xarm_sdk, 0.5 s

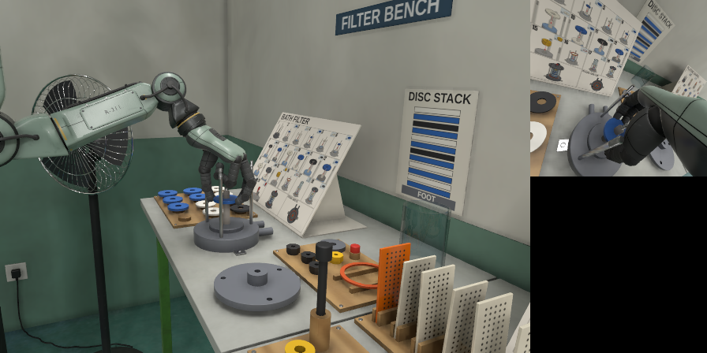R 454 214 99, -1 0 -100, 100 0 -1, 49, tips 20 21 148, 31 89 150, 8 89 150, -14 52 67. Base. Camera 657 -651 353, -13 97 -23, 99 13 1
arm.set_servo_cartesian([454.1, 213.9, 98.8, -179.6, 0.3, 89.8])
arm.set_gripper_position(361)
arm.move_thumb(19.9, 21.2, 148.5)
arm.move_index(30.5, 89.2, 150.0)
arm.move_middle(7.7, 89.4, 149.6)
arm.move_ring(-13.5, 52.1, 67.4)
base.move(0.0, 0.0, 0.0)

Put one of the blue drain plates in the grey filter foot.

arm.set_servo_cartesian([454.6, 214.3, 52.8, -179.8, 0.1, 89.7])
arm.set_gripper_position(377)
arm.move_thumb(19.9, 20.1, 148.5)
arm.move_index(30.6, 90.2, 150.0)
arm.move_middle(7.7, 90.4, 149.6)
arm.move_ring(-13.5, 52.2, 67.4)
base.move(0.2, 0.0, 0.0)
